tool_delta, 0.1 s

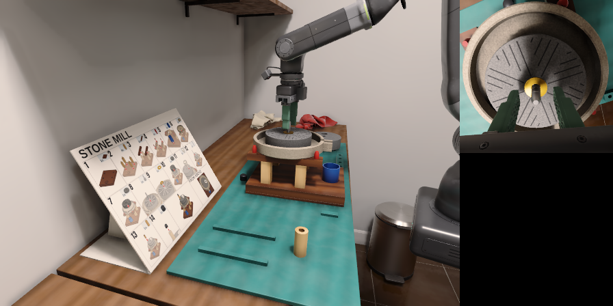R 181 237 892, 1 100 0, 56 0 83, 42. Camera 1258, -1 35 94, 100 2 0

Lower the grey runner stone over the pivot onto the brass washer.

R500508469500500499500
